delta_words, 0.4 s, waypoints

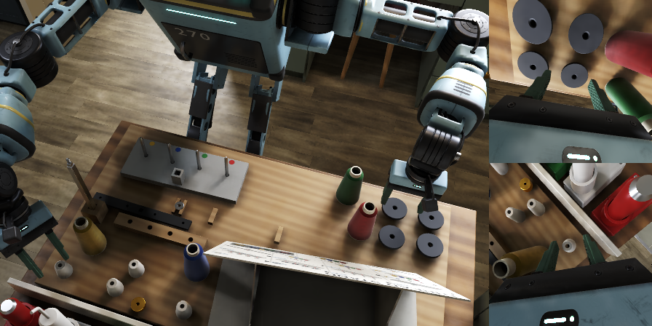R -400 889 382, 34 86 -37, -74 0 -67, 48. L 365 907 536, -2 100 0, -96 -2 28, 72. Base. Camera 966, 0 81 58, 100 0 0

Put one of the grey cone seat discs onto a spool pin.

R right 0 tipaway 0 L left 8 down 27 away 4 tipaway 0 B500500500
